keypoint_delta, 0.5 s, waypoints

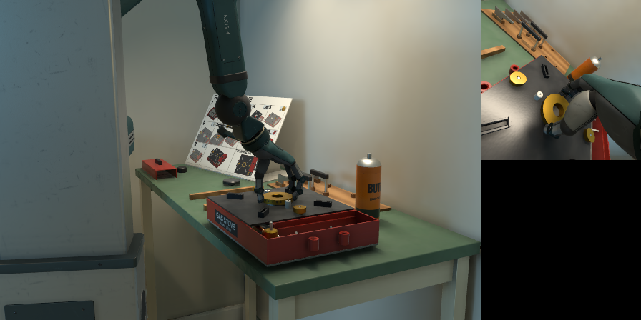R 80 301 1111, -1 100 1, 92 1 39, 64, tips 15 7 124, 21 86 126, 4 87 125. Base. Camera 383, 0 19 98, 100 1 0

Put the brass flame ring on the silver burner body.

R500501500484500493516500506t500491500i500508500m500509500 B500500500
